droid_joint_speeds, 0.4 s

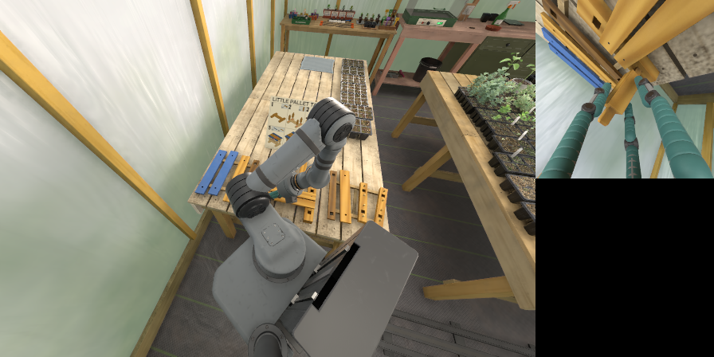R joints 12 97 47 136 31 48 75, 309 -178 106, 60 34 -73, -63 -36 -69, 54. Torso joints 786. Base. Camera -9 117 832, 41 -42 -81, -72 -70 0

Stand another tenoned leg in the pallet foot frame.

[0.02, -0.02, -0.07, 0.03, -0.04, 0.03, 0.03, 0.55, 0.001, 0.000, 0.000, 0.000]
